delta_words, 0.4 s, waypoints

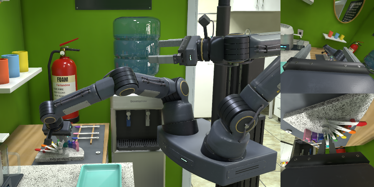R -340 523 1310, 5 75 66, -100 0 7, 11. L 53 100 952, -94 7 33, 29 -29 91, 110. Base. Camera 600, 0 24 97, 100 0 0

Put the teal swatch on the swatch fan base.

R down 12 away 2 tipnear 5 open 15 L right 0 tipaway 0 B500500500
